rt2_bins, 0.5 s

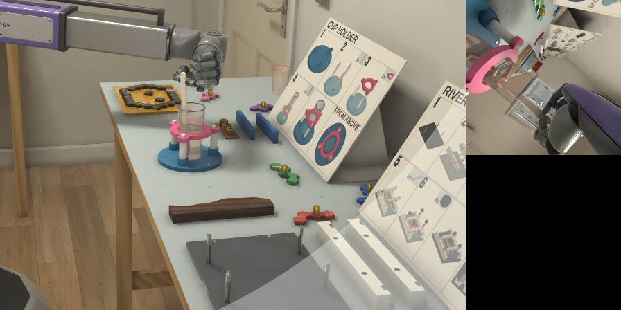R 695 -305 189, -69 -72 -2, 72 -69 0, 0, tips 17 37 104, 19 58 104, 7 33 70, -8 29 64, -17 31 56. Base. Camera 818 -1889 659, 0 93 -37, 100 2 4

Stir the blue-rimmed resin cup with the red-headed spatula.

0 149 156 128 128 128 128 255 128 128 128 128 128 128 128 128 128 128 128 128 128 128 128 128 128 128
